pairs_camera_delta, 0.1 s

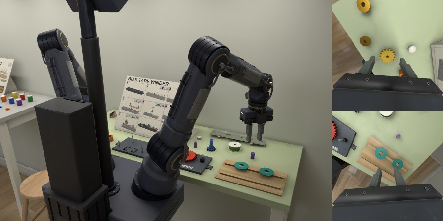R 339 105 1099, 2 93 37, 98 -9 17, 33. L -367 101 1440, 2 93 37, 84 -22 50, 68. Base. Camera 663, -2 -93 -37

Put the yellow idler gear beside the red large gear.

R: position x=+0 y=+0 z=+0 | L: position x=+0 y=+9 z=+2 | base forward=+0 left=+0 turn_left=+0.0
